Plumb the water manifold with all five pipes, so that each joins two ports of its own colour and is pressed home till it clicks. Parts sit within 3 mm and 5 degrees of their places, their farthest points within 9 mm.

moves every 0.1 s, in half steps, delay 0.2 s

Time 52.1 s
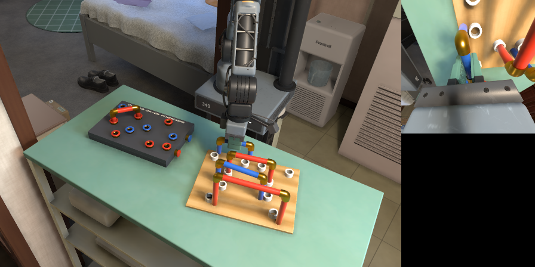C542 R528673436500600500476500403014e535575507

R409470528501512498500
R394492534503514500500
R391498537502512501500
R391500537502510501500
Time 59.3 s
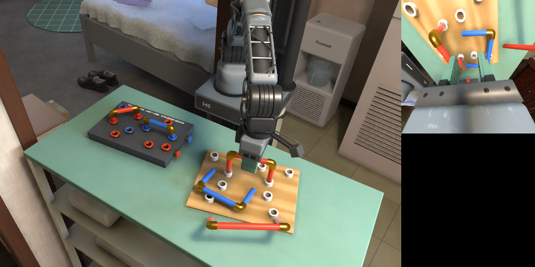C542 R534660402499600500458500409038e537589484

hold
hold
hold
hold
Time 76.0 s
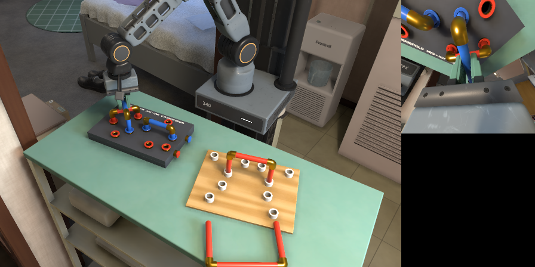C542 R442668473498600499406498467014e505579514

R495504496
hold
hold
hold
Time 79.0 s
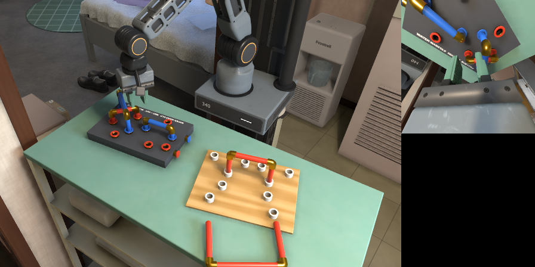C542 R458658463499600500412499453030e516575515

R600498442501474498500
R598498441501474498500
R598498441501474498500
R597496443498474499500
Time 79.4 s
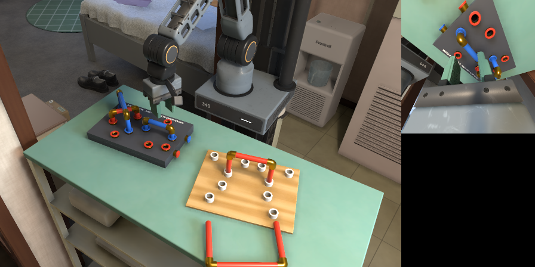C542 R480658449498600500424499435038e524573513

R597496443498474499500
R597498443500474500500
R600498442501474498500
R598498441501474498500
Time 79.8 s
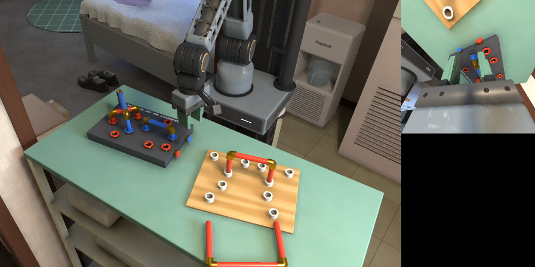C542 R498657439499600500435499424038e528574511

R597498443498474499500
R597498443498474499500
R598498444500474500500
R594498446501474498500
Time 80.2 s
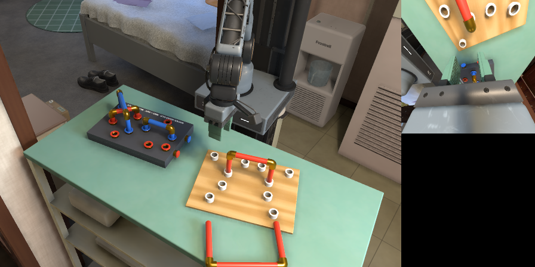C542 R518657426498600500451500413038e532576504

R578504453500478497500
R558508465498484499500
R532516480
R515520491500496500500
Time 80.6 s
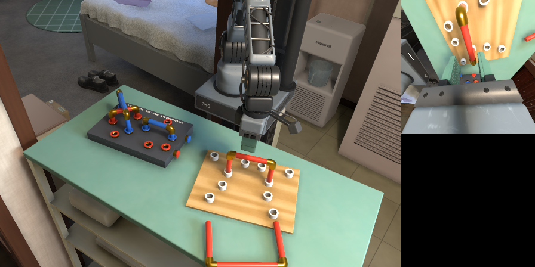C542 R537657415499600501467500406038e538580495

hold
R500506500
hold
hold
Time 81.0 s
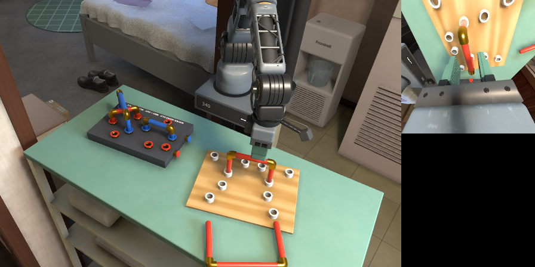C542 R541660412499600501471500404038e539582492

R489512504
R480524509500500500490
R475538511
R481544507
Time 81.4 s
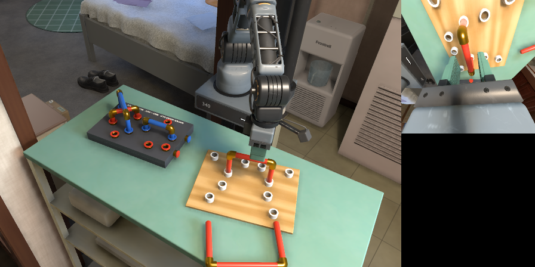C542 R539663413499600500471500404038e539582492

R491540505
R496528502
R499514502
hold
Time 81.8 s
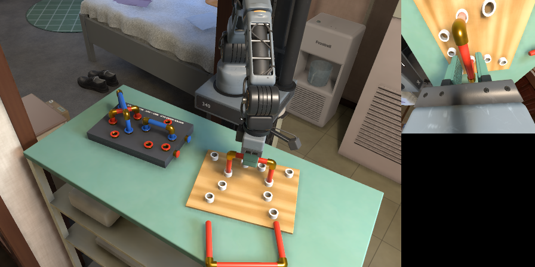C542 R537670415499600500471500404028e538583490

hold
R500498500498500499472
hold
hold
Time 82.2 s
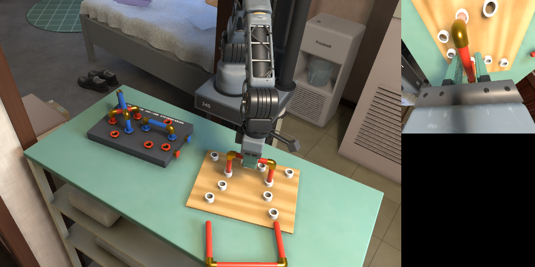C542 R537671415499600500471500404024e538583490

hold
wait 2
R500484500
R499466502
R491442505
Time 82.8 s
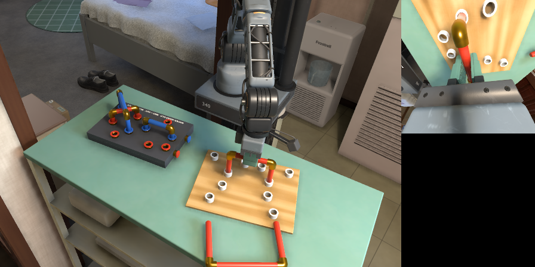C542 R537671415499600500471500404014e538583491

R481432510
R476446514500490500500
R470472517500478500500
R461492522502468501500
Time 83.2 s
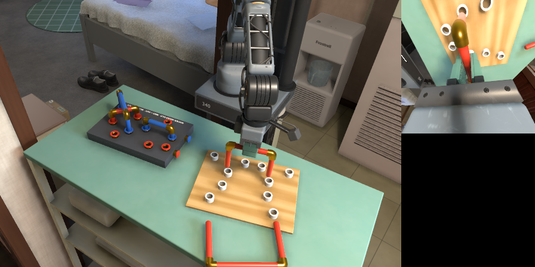C542 R535661416499600500471500404014e537580495

R449496528502464501500
R442498532500462500500
R439498536500462500500
R438498537500464500500
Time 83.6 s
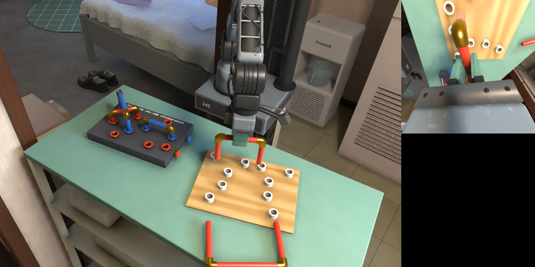C542 R526657421499600500495500400014e534577501

R437498536500464500500
R437498536500462500500
R437498536502462501500
R437498536502462501500
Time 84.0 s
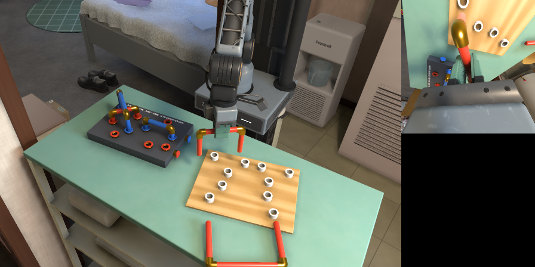C542 R514657428500600500518500402014e531576505

R437498536502462501500
R437498536500462500500
R437498536500462500500
R438498537500462500500
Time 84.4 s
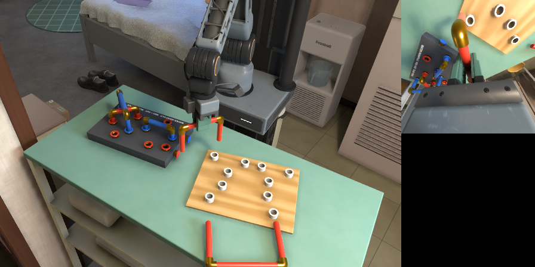C542 R500656436500600500547500412014e527574510

R437498536499462502500
R437498536499462502500
R437498536502462501500
R438498537502462501500
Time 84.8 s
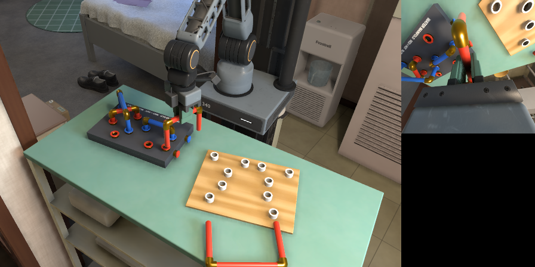C542 R487656444500600499569499428014e525573513

R439498536502462501500
R450500529500468500500
R462504521500476500500
R477512512500486500500
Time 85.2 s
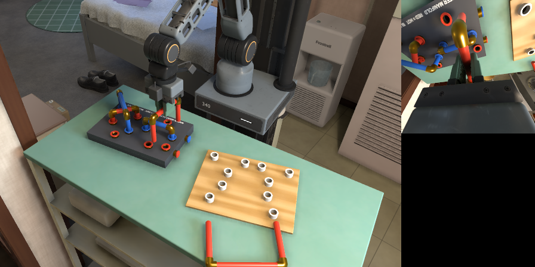C542 R476656451500600500584500446014e522574514

R489518507
hold
R500504500
hold
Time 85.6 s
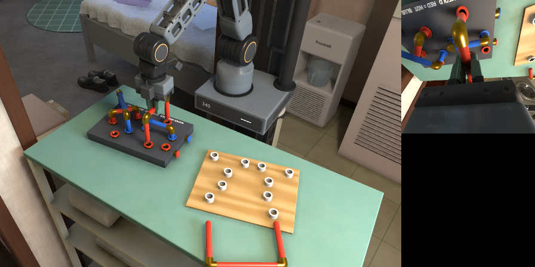C542 R470658454501600500590499456014e520574514

hold
R500510500
R502520501500498500500
R502530501
R500534500
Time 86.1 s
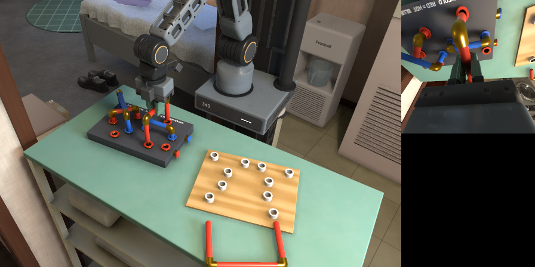C542 R470660454500600500590500456014e519575513

R500534500
R500532500
R500532500
R500532500
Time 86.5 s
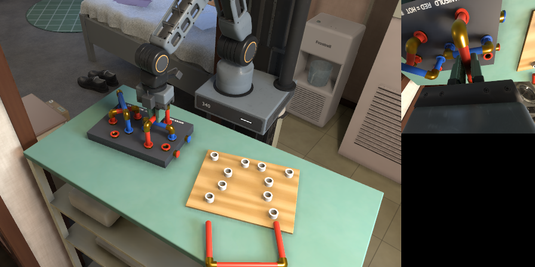C542 R470666454501600500590500457014e518576511

R498540499500500500500
R498548499
hold
R497502495
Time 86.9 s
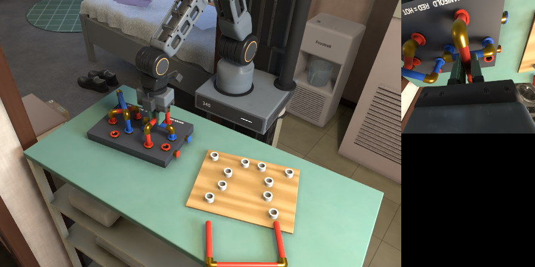C542 R470668455500600500590500457014e517576510

hold
hold
R497504500
hold
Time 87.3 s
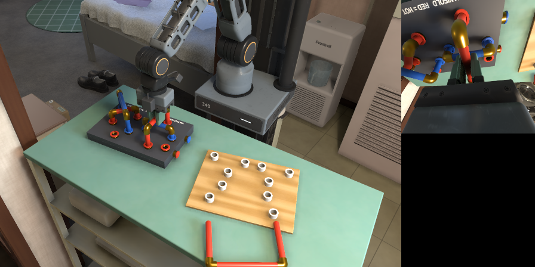C542 R470668454500600499590500456014e517576511

R497502500
hold
R500500500
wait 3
R500496500
hold
hold
R500496500500498500516
hold
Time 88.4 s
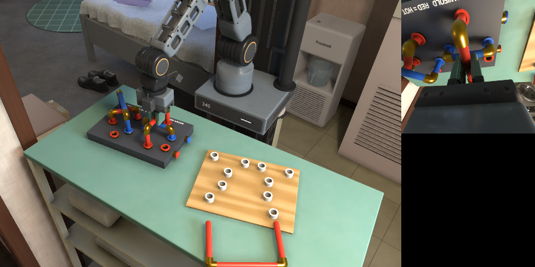C542 R470668454500600499590500456014e517576511

hold
hold
hold
hold
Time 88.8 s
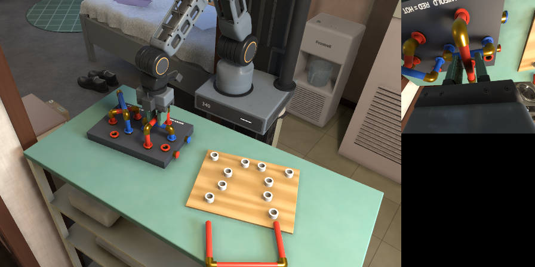C542 R470667454500600499590500457030e517576511

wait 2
R500486500
R501468498
R507450485
R515444466500498500506
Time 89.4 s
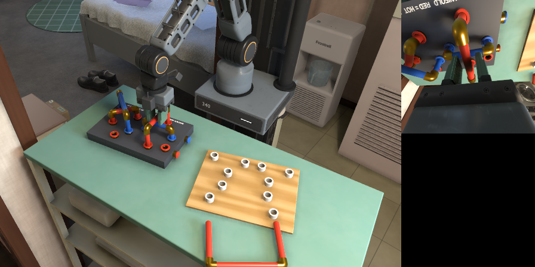C542 R470665454500600499590500457030e518575512

R527468442494492501500
R537502421490486502500
R544524409487482503500
R545526405487484503500
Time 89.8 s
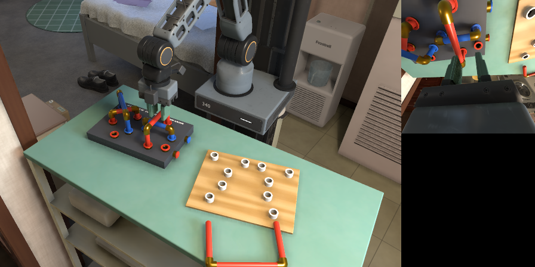C542 R475658443499600496592499462032e520576509

R545526405487484503500
R546528403487484503500
R546528403487484503500
R546528403487486503500
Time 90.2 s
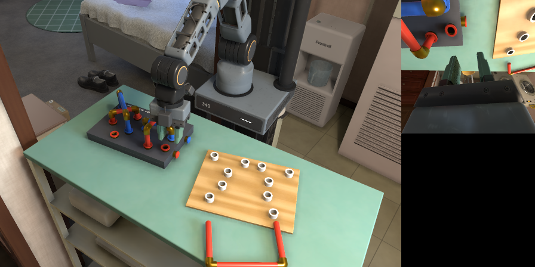C542 R483663426498599489596499472036e520579502

R545528402487486503500
R546528403487486503500
R546528403487484503500
R545526405487484503500
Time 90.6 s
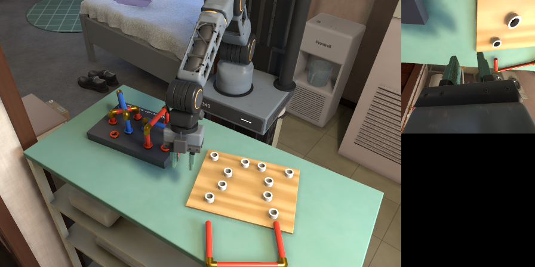C542 R492669405498598481598499482036e520586490

R543526404487484503500
R545526405487486503500
R541526412487486503500
R536522426490488502500
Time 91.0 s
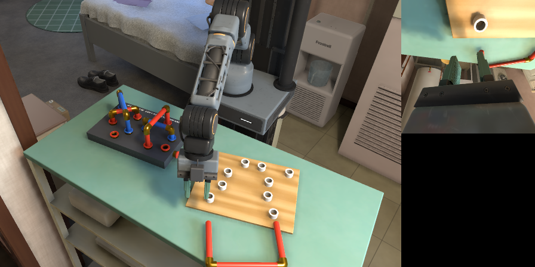C542 R501674386498596473600500494036e522596478

R523514447492492501500
R514508467494496501500
R506504487497498500500
hold
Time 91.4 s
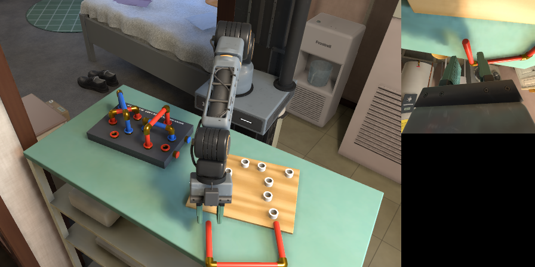C542 R508678372499594467600501501036e525608469

hold
hold
hold
R496512492500500500491
R495524488
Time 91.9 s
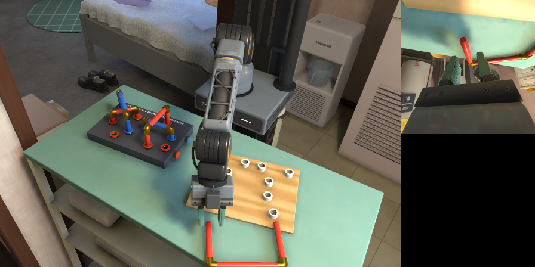C542 R508678371499594467600501501036e525610468

R496534486
R497528487
R499524489
R499522492
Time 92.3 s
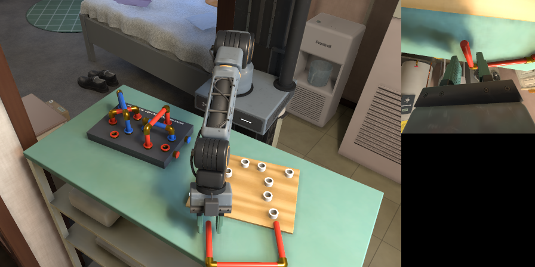C542 R507684368499594467600501501027e524615465

R498520493
R499516494
R498510496
hold
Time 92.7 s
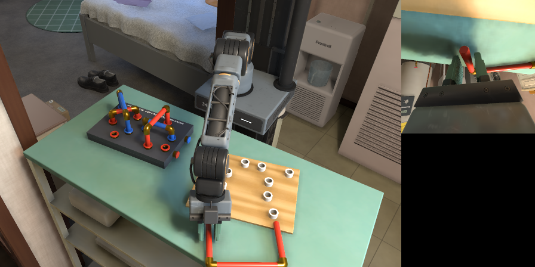C542 R507688367499594467600501501027e524618464

R500500500
R500498500500500500473
hold
R500500500
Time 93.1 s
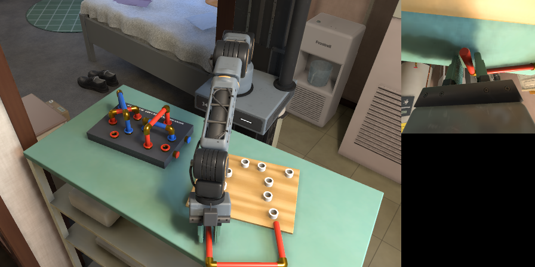C542 R507689366499594467600501501027e524620463

hold
hold
hold
hold
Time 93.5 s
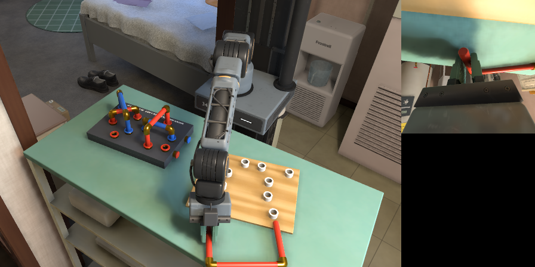C542 R507688366499594467600501501014e524620463

hold
R500488500
R500476500
R500460500
R500456500
R500460500
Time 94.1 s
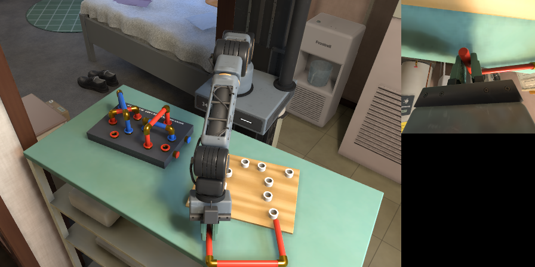C542 R507684367499594467600502501014e524618464

R500474500
R500488500
hold
R500498500498500499500
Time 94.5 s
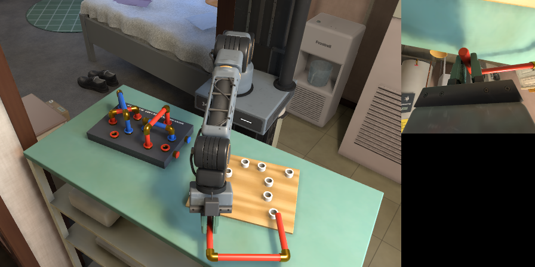C542 R507679367499594467600502501014e524616465

hold
hold
R502492507500504500500
R505488519498510499500
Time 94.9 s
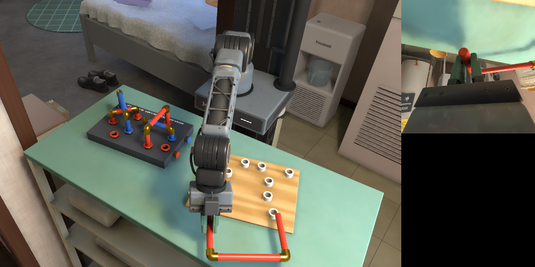C542 R507678366499594467600501501014e524616465

R512488541497522500500
R517494561496532502500
R523498573495536503500
R522498578495538503500
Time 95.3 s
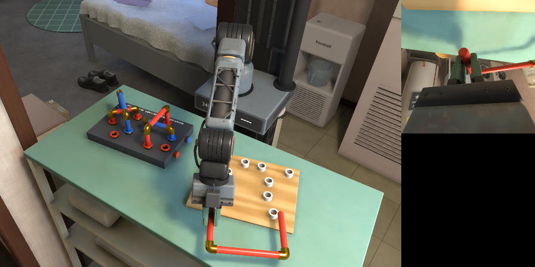C542 R509677374493594465599502487014e527604471

R520500576496540502500
R520498576496540502500
R522500578496540502500
R522498578496538502500
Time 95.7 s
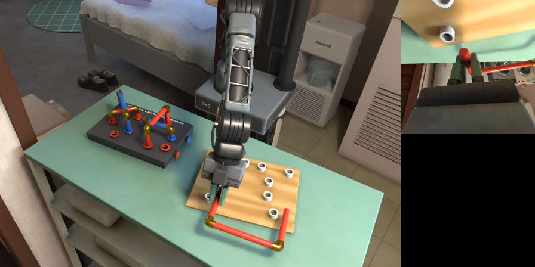C542 R514677390481592465591504460014e532591481

R520500576496540502500
R520500576495540503500
R522498578495540503500
R522498578496540502500
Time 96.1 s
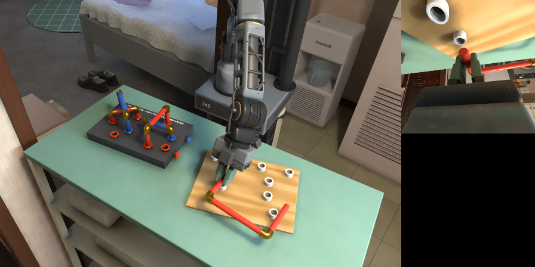C542 R518677404471590468579504438014e535585488

R522498578496540502500
R523500576495540503500
R522498578495540503500
R522500578495540503500
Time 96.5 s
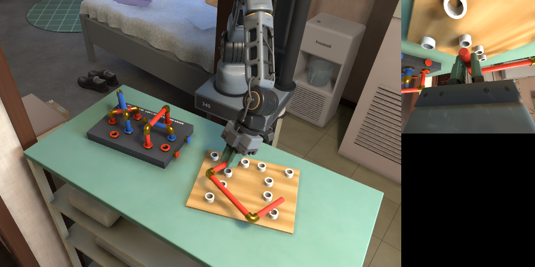C542 R522676420461588475559503419014e539579497

R520500576494540501500
R520500573496538502500
R516502560496536502500
R511508543496530502500
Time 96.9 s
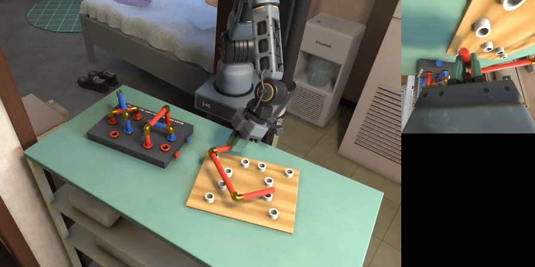C542 R527676435453587483533500406014e542576504

R509520530499518502500
R508530525
R506534515
R502528504
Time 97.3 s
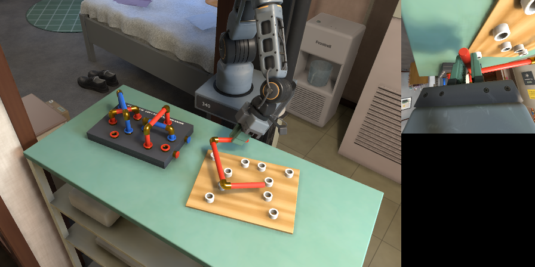C542 R530679444449586490517499401014e543575507

R500516500
hold
hold
hold
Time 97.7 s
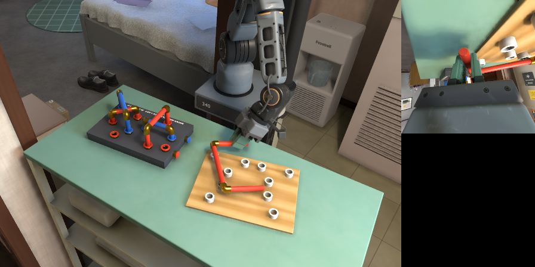C542 R530684445449585490517498401014e544576504

R500506500497502500500
R500512500493502499500
R501514498493500499500
R501512498496500499500
R500508500497500500500
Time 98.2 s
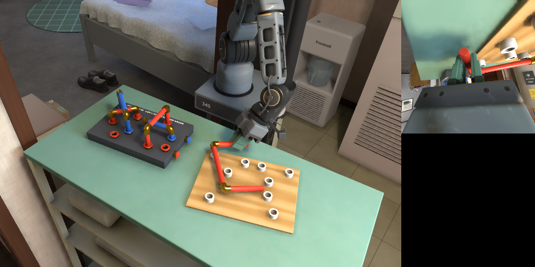C542 R530685445449585487516495401014e545576503

hold
hold
hold
R500502500500500497512
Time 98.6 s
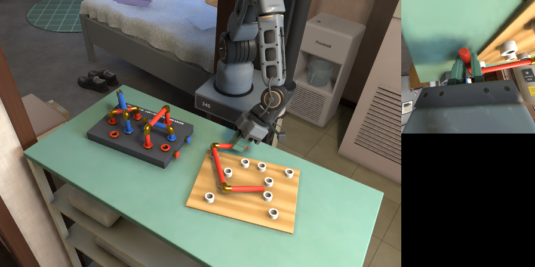C542 R530686445448584485516493402014e545577503

hold
hold
hold
hold
hold
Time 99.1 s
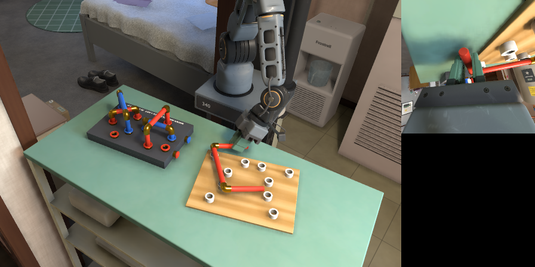C542 R530686445449585485516492402022e545577503

R503492500
R509476502
R512462502
R508454496500502500500
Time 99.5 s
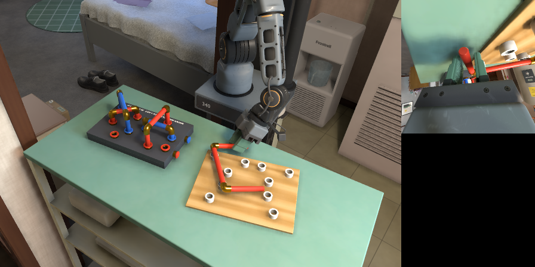C542 R531685445449585485516492402026e545576504

R502462491501510496500
R498478490502524488500
R492492491503532484500
R487496487501536483500
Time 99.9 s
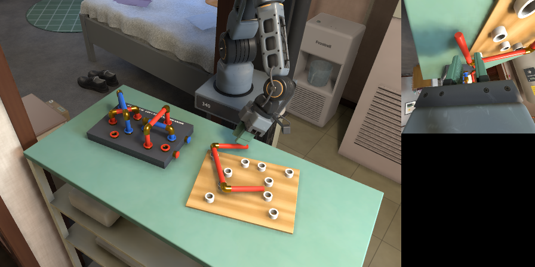C542 R532677444451587489508492401026e544574508

R486496483501536483500
R484498482501536483500
R483498480501536483510
R483498480501534483500
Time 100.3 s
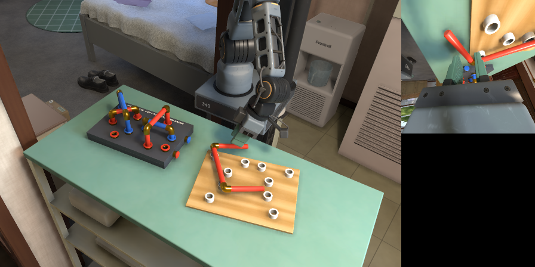C542 R530676441460592500485494401026e542575506

R483496480501534483500
R483496480500534482500
R483496480500536482500
R485498480501536483500
